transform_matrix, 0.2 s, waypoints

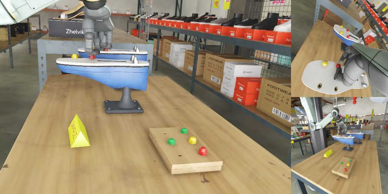R 145 422 164, 10 -9 -99, -72 67 -14, 8, tips 22 37 128, 24 76 131, 8 52 89, -13 48 80. Base. Camera 932 64 297, -77 56 -29, 57 82 6
matrix: -0.681 -0.725 0.104 0.145 -0.732 0.675 -0.094 0.422 -0.002 -0.140 -0.990 0.164; gripper: 0.008; thumb: 0.022 0.037 0.128; index: 0.024 0.076 0.131; middle: 0.008 0.052 0.089; ring: -0.013 0.048 0.080
base: 0.000 0.000 0.000

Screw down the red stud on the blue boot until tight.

matrix: -0.681 -0.725 0.105 0.145 -0.732 0.675 -0.094 0.421 -0.003 -0.140 -0.990 0.163; thumb: 0.022 0.038 0.128; index: 0.023 0.076 0.130; middle: 0.007 0.052 0.089; ring: -0.013 0.048 0.079
